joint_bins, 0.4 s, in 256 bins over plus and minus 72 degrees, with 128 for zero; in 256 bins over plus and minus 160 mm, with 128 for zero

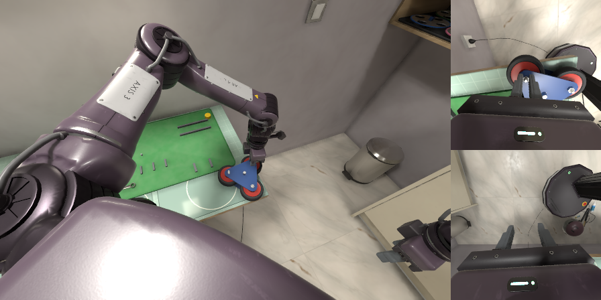R joints 119 69 -127 126 -76 3 89, 371 -291 973, 0 1 -100, -82 57 0, 50. L joints 97 22 -128 86 -55 9 -80, 511 136 855, 0 0 -100, -81 -59 0, 12. Torso joints 773. Base. Head 30 54. Camera 118 35 1474, 51 30 -81, 50 -87 0

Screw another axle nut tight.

128 128 128 128 128 128 128 116 127 129 130 127 127 127 79 0 129 128 128 128 128 128
